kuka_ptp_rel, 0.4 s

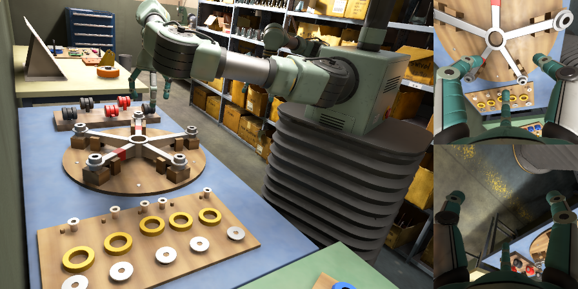R joints 90 36 -78 117 -129 126 127, 428 -144 200, 0 0 -100, 0 100 0, 142, tips 0 -82 147, 71 41 147, -71 41 147. L joints 101 58 -90 90 -127 123 -101, 507 388 230, 0 0 -100, -2 -100 0, 93, tips 0 60 147, 45 -26 147, -45 -26 147. Torso joints 352. Base. Camera -241 957 523, 57 -71 -42, -74 -66 12

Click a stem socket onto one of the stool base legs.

R: PTP_REL {A1 0.00, A2 -0.02, A3 -0.02, A4 -0.07, A5 0.00, A6 -0.02, A7 -0.05}
L: PTP_REL {A1 -1.24, A2 10.91, A3 -2.27, A4 1.07, A5 -0.05, A6 -3.61, A7 -8.89}
L: GRIP(61.2)
L: SET_thumb({thumb_x 0.0, thumb_y -10.2, thumb_z 0.0})
L: SET_index({index_x -12.6, index_y 7.0, index_z 0.0})
L: SET_middle({middle_x 12.5, middle_y 7.0, middle_z 0.0})
